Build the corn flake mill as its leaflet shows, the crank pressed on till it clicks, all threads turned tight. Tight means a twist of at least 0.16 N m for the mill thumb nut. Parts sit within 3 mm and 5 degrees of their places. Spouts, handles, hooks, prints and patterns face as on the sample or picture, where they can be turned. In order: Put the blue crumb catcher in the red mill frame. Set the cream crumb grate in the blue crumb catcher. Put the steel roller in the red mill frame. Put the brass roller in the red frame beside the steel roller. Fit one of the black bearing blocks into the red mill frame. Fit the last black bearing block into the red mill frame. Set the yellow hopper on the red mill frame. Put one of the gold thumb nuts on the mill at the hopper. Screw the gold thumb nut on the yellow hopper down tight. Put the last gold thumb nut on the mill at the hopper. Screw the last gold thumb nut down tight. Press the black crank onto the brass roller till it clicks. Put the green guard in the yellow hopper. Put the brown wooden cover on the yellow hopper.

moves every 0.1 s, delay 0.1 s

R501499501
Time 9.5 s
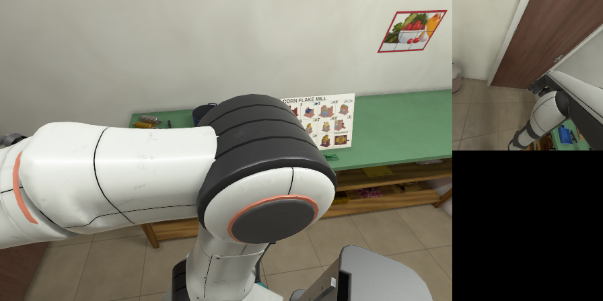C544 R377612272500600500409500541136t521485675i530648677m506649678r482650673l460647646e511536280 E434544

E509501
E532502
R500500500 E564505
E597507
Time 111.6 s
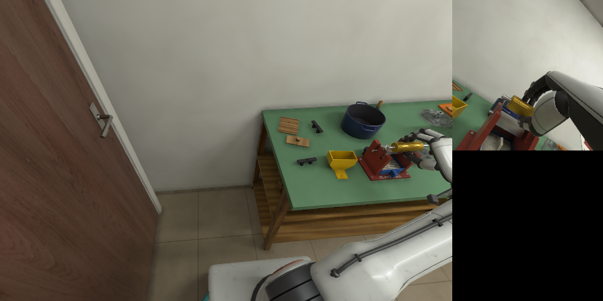C548 R679653391495558581496419558033t521538676i534592678m509593677r485561580l469559572e613579291 E495548

hold
R499499500
hold
hold
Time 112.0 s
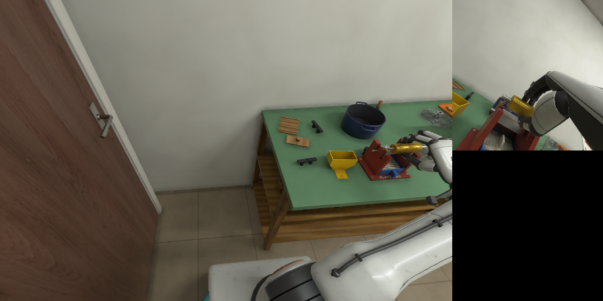C548 R679654391495559581495419558033t521538676i534592678m509593677r485561580l469559572e613580291 E495548

R499498499
hold
hold
R498498499
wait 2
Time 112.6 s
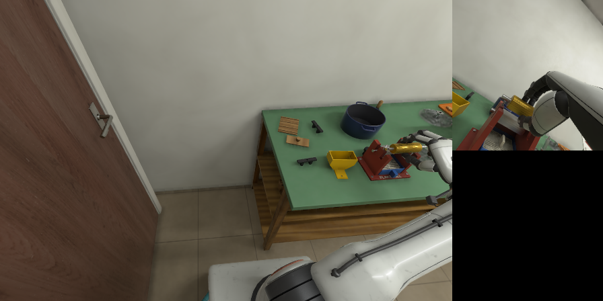C548 R679654391495559581495419559033t521538676i534592678m509593677r485561580l469559572e613579291 E495548

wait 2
R499498500
R499499500
R499500501500500501500
R499500501
R499501500
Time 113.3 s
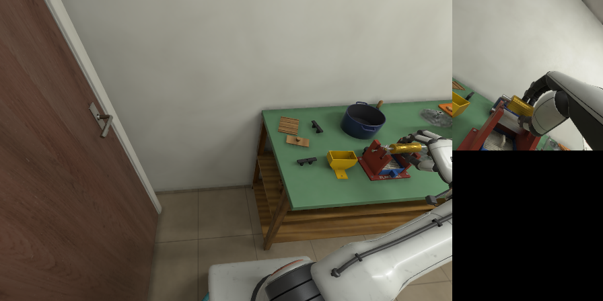C548 R679654392494559581496419559033t521538676i534592678m509593677r485561580l469559572e613580291 E495548

R499503499
R499504499
R499503499
R499503499t503537487m499485494
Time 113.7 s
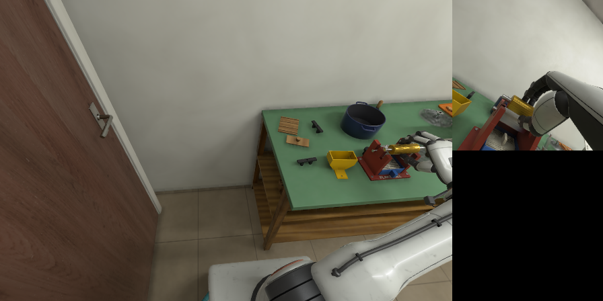C548 R679656392494559581496419559033t521538676i534592678m509593677r485561580l469559572e614581292 E495548

R499504499
R499504500
R499504500
R499504499
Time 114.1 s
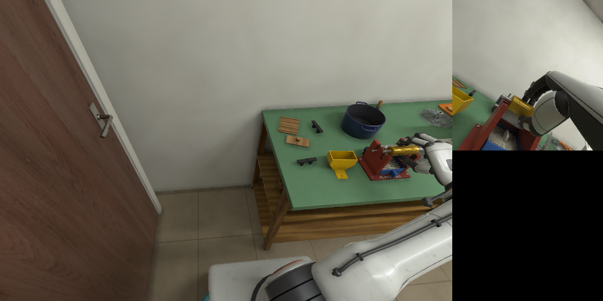C548 R679659392494559581496419559033t520538676i534592678m509593677r485561580l469559572e615583292 E495548

R499504499
R499504499
R499503499
R499504499
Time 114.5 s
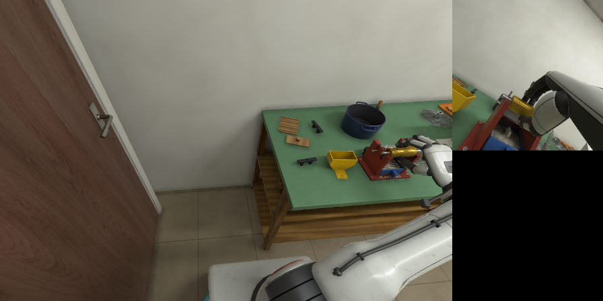C548 R679661392494559581496419559033t520538676i534592678m509593677r485561580l469559572e615584292 E495548

R499504499
R499504499
R499503499
R499503499
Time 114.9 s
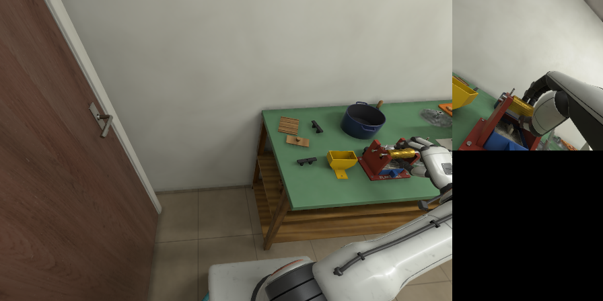C548 R679664392494559581496419559033t520538676i534592678m509593677r485561580l469559572e616586292 E495548

R499504499
R500504499
R499504499
R499504499
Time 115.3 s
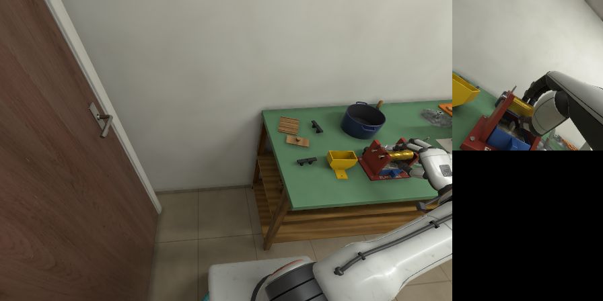C548 R679666392494559581496419559033t520538676i534592678m509593677r485561580l469559572e617587293 E495548

R499503499
R499502499
R499501499
hold
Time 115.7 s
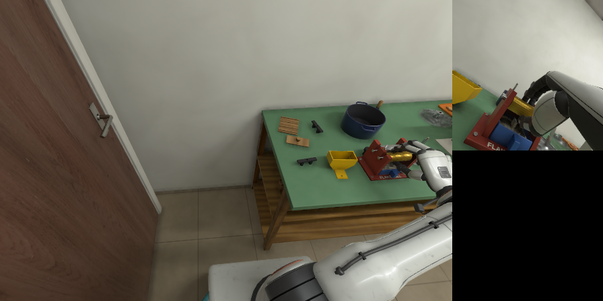C548 R679668392494559581496419559033t520538676i534592678m509593677r485561580l469559572e617589293 E495548

hold
Rt504535489i498483495m500485495
R499499500t502518496i499492498m500493498
Rt499500500i499500500m499500500
Rt500499500i500501500m499501500
Rt500499500i500502500m500502500
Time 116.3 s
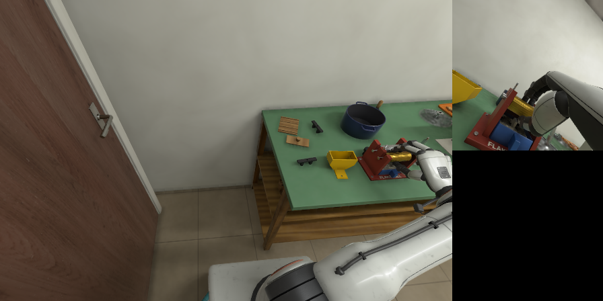C548 R679668392494559581496419559035t520537676i533593678m509593678r485561580l469559572e617589293 E495548

Rt500499500i500502500m500502500
Rt500498500i500503500m500503500
Rt501496500i500505500m500505500r500498506l500500503
Rt501497500r500498505l500499505
Ri500503500r501496506l502496506
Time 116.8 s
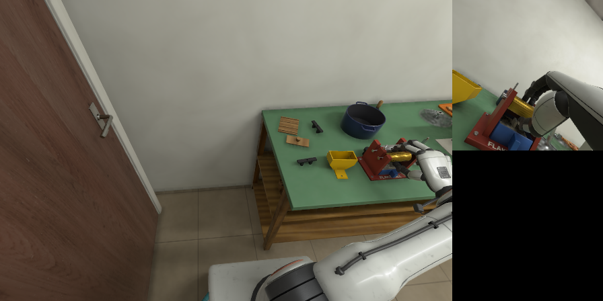C548 R679669392494559581496419559043t520533677i534597678m508598678r485560581l469559573e617589293 E495548

Rr500499507l501497507
Rr500499506l500500504
Rt500501500r500501505l500501504
Rr500500503l501500502
